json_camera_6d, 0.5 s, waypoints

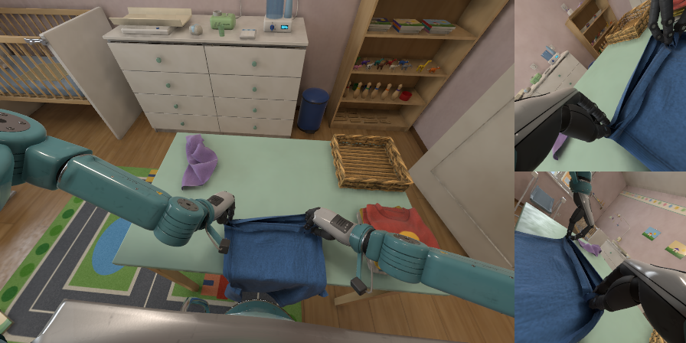R 148 156 550, -23 37 90, -61 -78 16, 0, tips 15 39 126, 21 52 126, 4 54 127. L -88 135 566, 1 61 79, -36 74 -57, 0, tips 15 -40 125, 22 -53 126, 5 -50 126. Base. Camera 1378, 0 -61 -79
{"right": {"position": [0.148, 0.156, 0.550], "rotation": [-0.759, 0.510, -0.405, -0.609, -0.776, 0.165], "gripper": 0.000, "thumb": [0.015, 0.039, 0.126], "index": [0.021, 0.052, 0.126], "middle": [0.004, 0.054, 0.127]}, "left": {"position": [-0.088, 0.135, 0.566], "rotation": [0.934, 0.276, -0.225, -0.356, 0.741, -0.569], "gripper": 0.000, "thumb": [0.015, -0.040, 0.125], "index": [0.022, -0.053, 0.126], "middle": [0.005, -0.050, 0.126]}, "base": [0.000, 0.000, 0.000]}

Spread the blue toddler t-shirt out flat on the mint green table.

{"right": {"position": [0.149, 0.156, 0.551], "rotation": [-0.765, 0.506, -0.400, -0.604, -0.779, 0.170], "gripper": 0.000, "thumb": [0.017, 0.064, 0.116], "index": [0.020, 0.037, 0.120], "middle": [0.005, 0.044, 0.122]}, "left": {"position": [-0.090, 0.136, 0.567], "rotation": [0.935, 0.278, -0.221, -0.355, 0.739, -0.572], "gripper": 0.000, "thumb": [0.018, -0.061, 0.117], "index": [0.020, -0.040, 0.120], "middle": [0.005, -0.043, 0.122]}, "base": [0.000, 0.000, 0.000]}
